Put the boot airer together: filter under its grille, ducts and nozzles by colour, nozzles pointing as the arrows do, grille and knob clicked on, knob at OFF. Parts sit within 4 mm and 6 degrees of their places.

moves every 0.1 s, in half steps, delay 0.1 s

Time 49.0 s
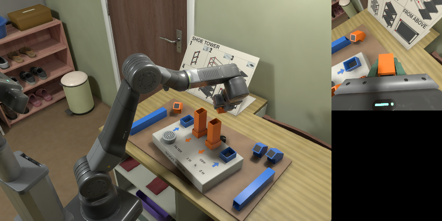C538 R550700506493579561599500511037e473619447

R484414481499570498500
R470424470499570498500
R453434459500570500500
R440452449500568500500
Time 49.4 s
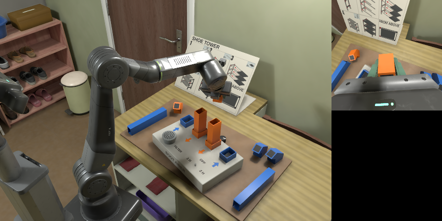C538 R546682501526579555591500458037e450608439

R431474445500564500500
R432498447500552500500
R440514454500540500500
R458526469501528502500
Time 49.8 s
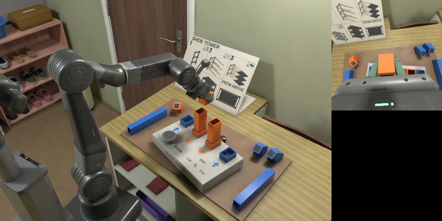C538 R532678489547579539565499424037e427603428

R476532483501516502500
R490526494
R497514499
hold
